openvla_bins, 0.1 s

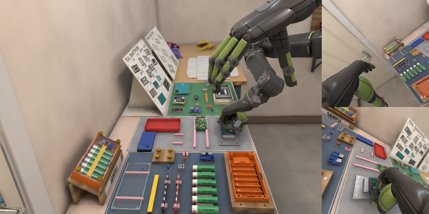R 253 90 962, 1 92 40, -85 -20 48, 1, tips 18 35 106, 19 57 108, 7 43 68, -10 41 61, -21 40 55. L 150 -43 434, 8 90 42, 99 -2 -14, 96, tips 15 12 123, 21 -106 124, 4 -106 125, -13 -107 122, -28 -104 102. Base. Camera 1368, -7 -91 -42

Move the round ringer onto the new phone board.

128 128 128 128 128 128 0 128 128 129 127 129 129 128 128 128 128 128 128 128 128 128 128 128 128 128 128 128 255 128 128 128 128 128 128 128 128 128 128 128 128 128 128 128 128 128 128
